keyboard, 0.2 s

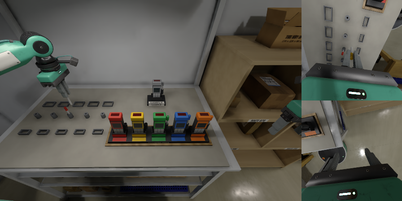R 457 351 234, 1 100 0, 100 -1 1, 80. L -381 345 425, -1 100 -1, 1 -1 -100, 10. Base. Camera 570, 0 67 74, 100 0 0

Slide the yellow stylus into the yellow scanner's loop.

L> d46 r12 s10 x10
